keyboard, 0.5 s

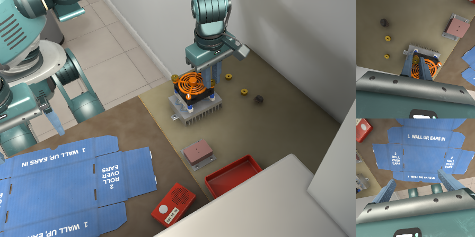R -342 471 330, 0 100 0, -87 0 -49, 110. L 26 561 551, 0 100 -1, -83 0 -55, 18. Base. Camera 1459, -8 79 61, 99 10 0

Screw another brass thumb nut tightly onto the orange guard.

L> e59 l1 x9
